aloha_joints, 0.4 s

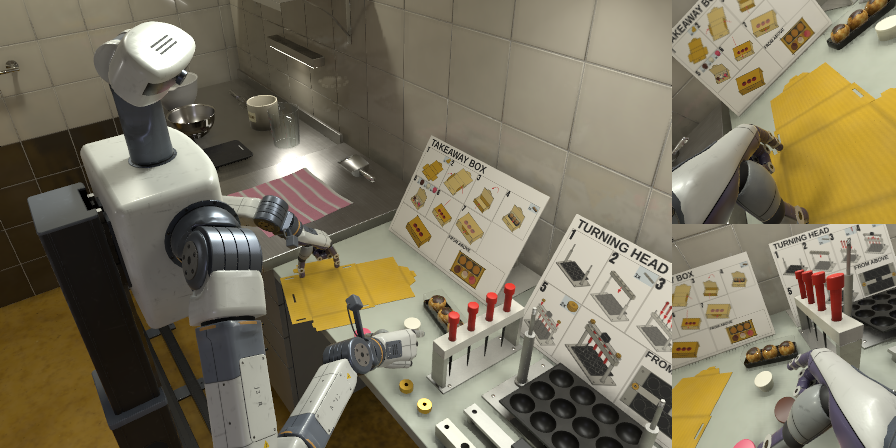R joints -24 43 -18 127 -6 -32 105, 419 -188 58, 40 68 -62, 86 -51 0, 71, tips 15 -12 123, 15 105 124, 7 44 74, -10 40 66, -21 39 60. L joints 12 43 -47 125 10 -72 49, 421 151 26, 0 0 -100, -98 17 0, 57, tips 15 2 124, 15 -96 126, 6 -44 74, -10 -40 66, -21 -39 59. Torso joints 795. Base. Camera -112 -909 953, 41 73 -55, 85 -52 -6
[0.202, 0.744, -0.817, 2.188, 0.171, -1.265, 0.859, 0.59, 0.015, 0.002, 0.124, 0.015, -0.096, 0.126, 0.006, -0.044, 0.074, -0.010, -0.040, 0.066, -0.021, -0.039, 0.059, -0.424, 0.757, -0.309, 2.209, -0.113, -0.557, 1.839, 0.74, 0.015, -0.012, 0.123, 0.015, 0.105, 0.124, 0.007, 0.044, 0.074, -0.010, 0.040, 0.066, -0.021, 0.039, 0.060, 0.795, 0.000, 0.000, 0.000]

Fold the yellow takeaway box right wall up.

[0.172, 0.786, -0.787, 2.208, 0.149, -1.186, 0.882, 0.59, 0.015, 0.002, 0.124, 0.015, -0.096, 0.126, 0.006, -0.044, 0.074, -0.010, -0.040, 0.066, -0.021, -0.039, 0.059, -0.368, 0.752, -0.375, 2.240, -0.111, -0.672, 1.790, 0.66, 0.015, -0.002, 0.125, 0.015, 0.095, 0.126, 0.007, 0.043, 0.073, -0.010, 0.040, 0.066, -0.021, 0.039, 0.060, 0.795, 0.000, 0.000, 0.000]
